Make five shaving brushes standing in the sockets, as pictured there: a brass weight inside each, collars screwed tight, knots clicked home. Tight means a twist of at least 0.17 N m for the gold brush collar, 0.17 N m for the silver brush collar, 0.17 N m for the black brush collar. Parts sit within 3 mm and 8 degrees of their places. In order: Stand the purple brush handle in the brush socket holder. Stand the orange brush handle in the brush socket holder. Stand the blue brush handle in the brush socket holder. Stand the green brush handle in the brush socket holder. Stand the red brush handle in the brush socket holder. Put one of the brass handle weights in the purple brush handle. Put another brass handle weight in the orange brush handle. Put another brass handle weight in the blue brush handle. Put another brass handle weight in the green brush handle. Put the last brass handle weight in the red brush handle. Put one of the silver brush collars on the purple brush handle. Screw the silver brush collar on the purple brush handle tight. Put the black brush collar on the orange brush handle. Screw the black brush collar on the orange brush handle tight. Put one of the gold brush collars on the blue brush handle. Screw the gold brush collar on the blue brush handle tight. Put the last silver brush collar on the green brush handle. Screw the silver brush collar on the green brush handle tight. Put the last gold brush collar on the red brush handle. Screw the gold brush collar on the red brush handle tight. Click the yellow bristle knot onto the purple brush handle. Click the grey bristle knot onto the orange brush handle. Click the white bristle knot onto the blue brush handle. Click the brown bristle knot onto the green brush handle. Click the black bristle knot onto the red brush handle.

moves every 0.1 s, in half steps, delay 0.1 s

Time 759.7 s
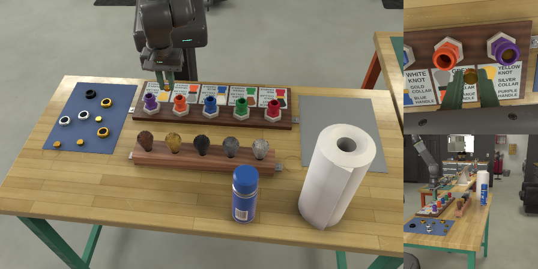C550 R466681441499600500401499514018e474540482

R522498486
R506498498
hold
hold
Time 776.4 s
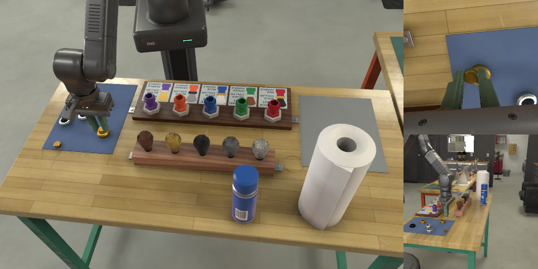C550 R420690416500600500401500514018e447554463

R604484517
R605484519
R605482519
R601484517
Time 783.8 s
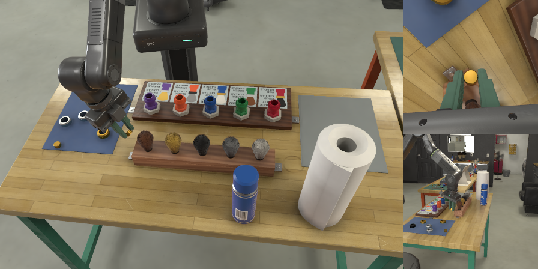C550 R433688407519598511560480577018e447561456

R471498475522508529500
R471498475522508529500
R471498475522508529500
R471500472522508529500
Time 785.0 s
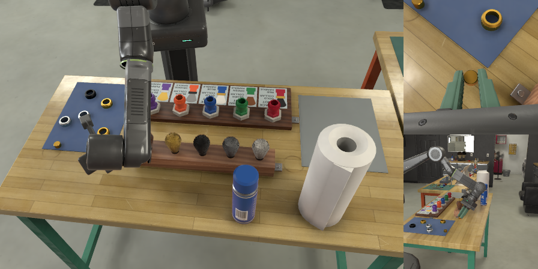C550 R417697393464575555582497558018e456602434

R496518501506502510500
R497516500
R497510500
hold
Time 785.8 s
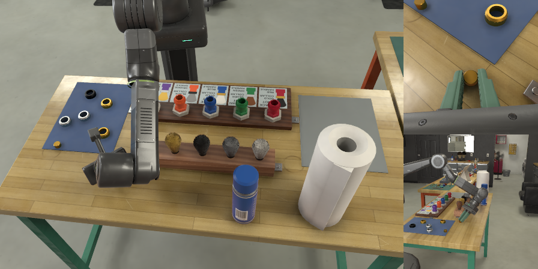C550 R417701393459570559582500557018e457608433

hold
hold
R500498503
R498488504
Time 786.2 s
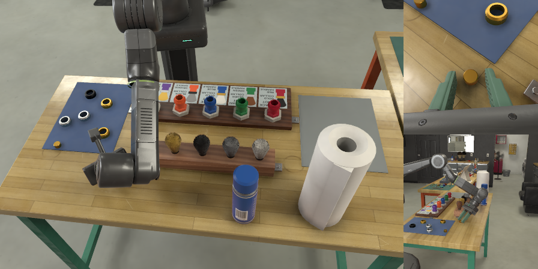C550 R417702393459570558582500557037e456608433

R496468508
R496464508498496494500
R500480506494490484500
R500494503491484477496
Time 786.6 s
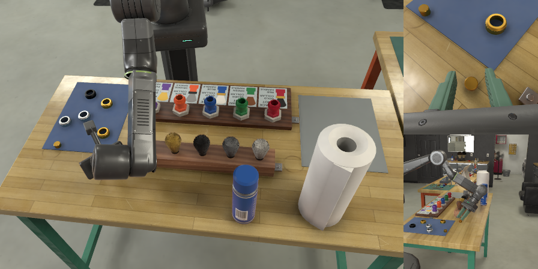C550 R416696394461574556580496560037e455600435

R500498500491480474500
R502498499490478472500
R503498500488476473500
R501496502486476475500
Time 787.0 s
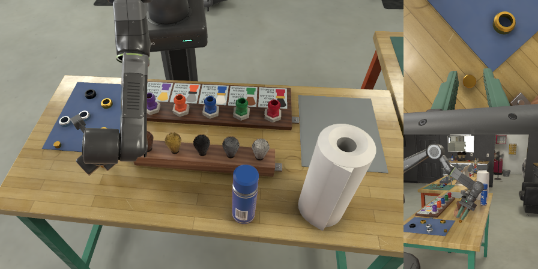C550 R416696393469585544566486574033e453590438

R501498502486476475500
R500498500486476475500
R502498499485474476500
R503496500483474477500
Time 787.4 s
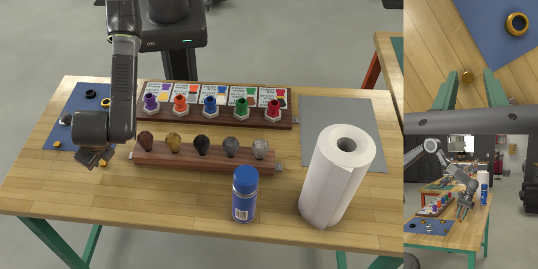C550 R416696393479593529548483586033e450581443

R501496502485474479500
R501496502483474480500
R503498500482472481500
R502496499483474483500
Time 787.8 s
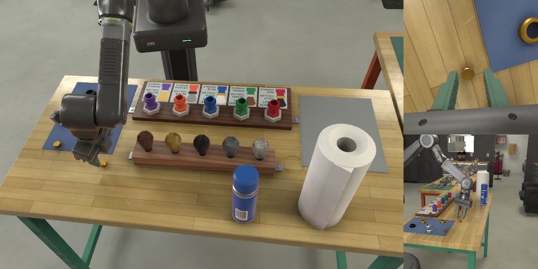C550 R416696393490599514527489596033e447574447

R500496500484474485500
R500494500484476487500
R501496502487482490500
R503496500492488494500
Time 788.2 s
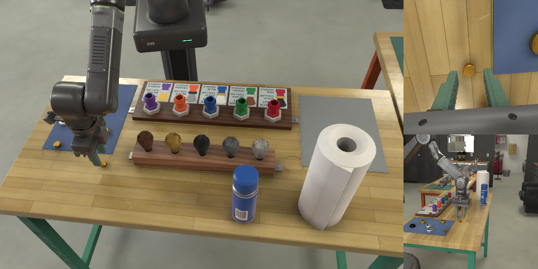C550 R416695393499600501509499600033e444569450

hold
R501500502499500498500
hold
R500498503
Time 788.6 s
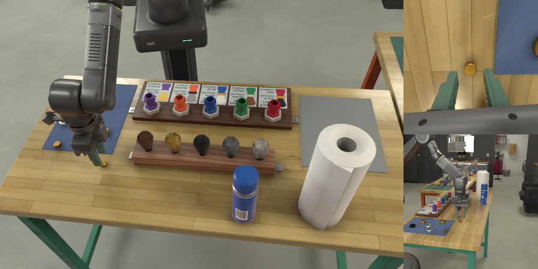C550 R417695393500600500507500600033e443569451

hold
hold
R500498503
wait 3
R503514500
R503530500
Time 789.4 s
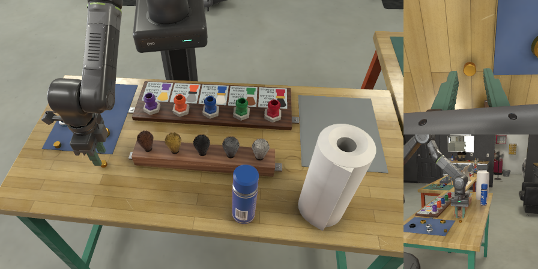C550 R416695393500600500507500600033e443569451

R503532500
R503520500498500501481
R501510502
R501504502500500500500
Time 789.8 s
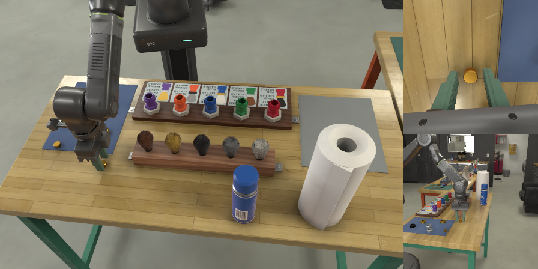C550 R417702393500600500507500600033e443573448

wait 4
R500498503500500500495
hold
hold
hold
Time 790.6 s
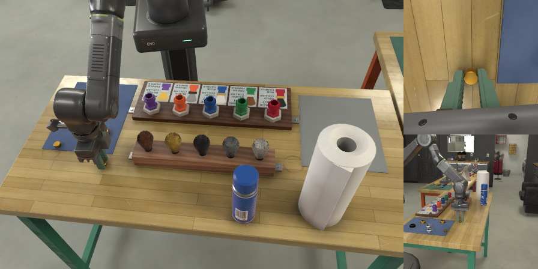C550 R417702393500600500507500600018e443573448

R505474503500494500500
R515448506500488500500
R537428516500480500500
R556418523500470500500
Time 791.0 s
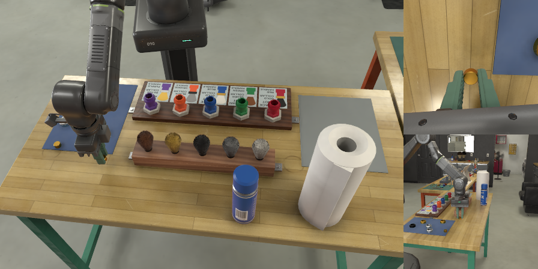C550 R419695393500600500500500600018e444569450

R570418527500466500500
R576424530500466500500
R582434532500466500500
R588444536500466500500
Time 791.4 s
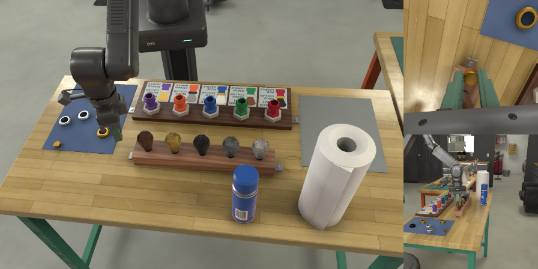C550 R437676400500600499472501596018e456552464

R595468538502466499500
R602488540502468499500
R603502541500468500500
R603508541500466500500
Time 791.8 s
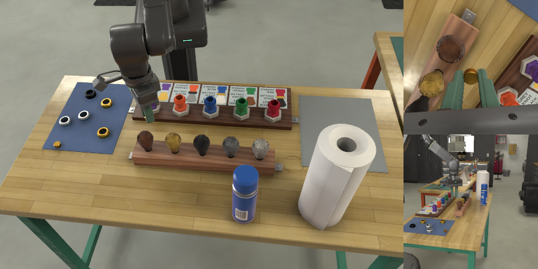C550 R456672408500600500451500587018e464547470

R603512541502466499500
R600512541502466499500
R600512541499466498500
R600512541499466498500
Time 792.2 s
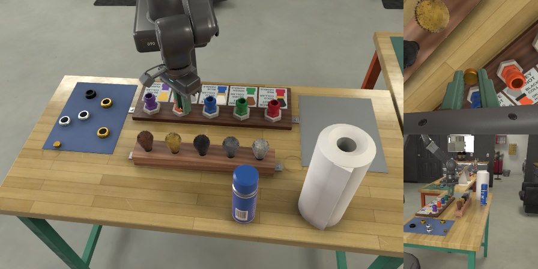C550 R481675418500600500428500569018e479544476

R603512541500466500500
R602512540502466499500
R600512541502468499500
R593512539499470498500
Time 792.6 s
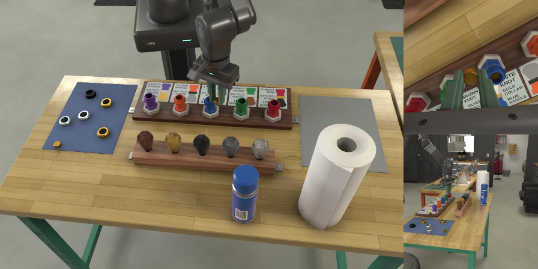C550 R504678427500600500412500548018e492545481

R574514532499474498500
R551512523502482499500
R525506511502490499500
R507500505
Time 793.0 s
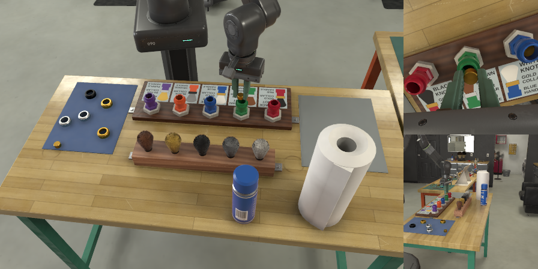C550 R516681432500600500406500535018e499547483

R498498501
hold
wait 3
R496500501
hold
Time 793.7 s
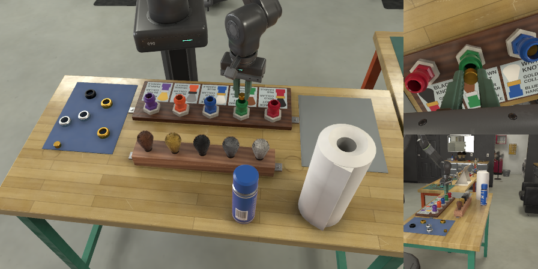C550 R516681432500600500406500535018e499547483

hold
hold
R500506503
R500514503
R501514502
